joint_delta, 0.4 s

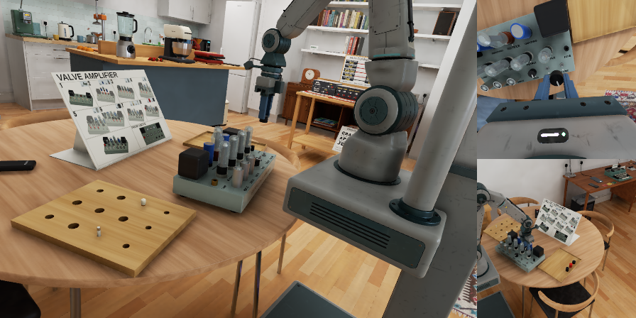R joints 13 10 8 129 -2 40 -14, 418 -32 936, 0 0 -100, 18 -98 0, 26. Torso joints 484. Base. Camera -99 772 1128, 56 -75 -35, -77 -63 13

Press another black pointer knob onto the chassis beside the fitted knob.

R447565494588480349626474 B500500500
